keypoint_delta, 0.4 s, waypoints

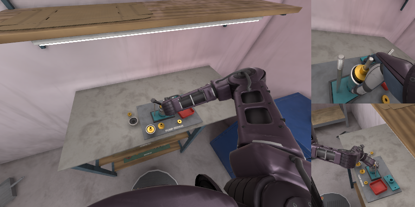R 48 522 385, -29 94 17, 51 0 86, 65, tips 12 0 104, 20 78 105, 5 79 106, -8 33 56, -18 32 50. Base. Head -7 52. Camera 1522, 0 78 62, 100 0 0

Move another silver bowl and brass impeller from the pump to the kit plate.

R499499500507502508495501491t500502500i500491500m500491500r500500499l500500500 B500500500 E502500
